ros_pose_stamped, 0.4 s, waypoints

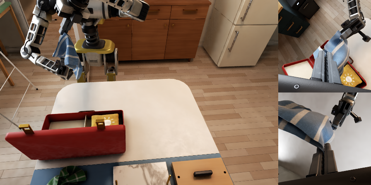R 455 -30 352, 49 27 83, -87 14 47, 2. L 499 21 504, 3 -56 -83, -60 65 -46, 3. Base. Camera 1200 312 841, -73 2 -68, 0 100 3
right_pose: {position: {x: 0.4552, y: -0.0300, z: 0.3517}, orientation: {x: 0.073, y: 0.282, z: 0.653, w: 0.699}}
right_gripper: {position: 0.0022}
left_pose: {position: {x: 0.4993, y: 0.0212, z: 0.5041}, orientation: {x: 0.307, y: -0.905, z: 0.283, w: 0.082}}
left_gripper: {position: 0.0034}
base: {forward: 0.0000, left: 0.0000, turn_left: 0.000}

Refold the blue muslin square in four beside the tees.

right_pose: {position: {x: 0.4610, y: -0.0238, z: 0.3644}, orientation: {x: 0.054, y: 0.384, z: 0.583, w: 0.714}}
right_gripper: {position: 0.0000}
left_pose: {position: {x: 0.5210, y: 0.0381, z: 0.4968}, orientation: {x: 0.348, y: -0.888, z: 0.287, w: 0.092}}
left_gripper: {position: 0.0037}
base: {forward: 0.0000, left: -0.0001, turn_left: 0.000}
